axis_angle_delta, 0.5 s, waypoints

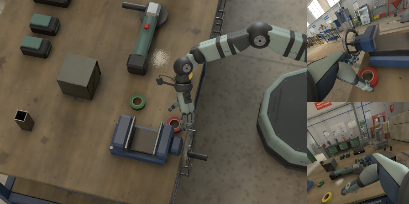R 492 -47 273, 43 82 -38, 89 -46 1, 81, tips 13 -10 103, 18 89 104, 3 90 105, -11 90 102. L 594 468 61, 28 36 -89, 68 -73 -9, 81, tips 13 8 104, 18 -84 106, 3 -87 105, -10 -87 102. Camera 409 1191 1791, 15 -40 -90, -97 -24 -5

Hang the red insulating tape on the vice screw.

right position: 0.0 0.0 0.0
left position: 0.5 0.2 -3.6; gripper: 7.1; thumb: 0.0 -0.3 0.1; index: 0.0 0.0 -0.1; middle: 0.0 0.3 0.0; ring: 0.0 0.2 0.0
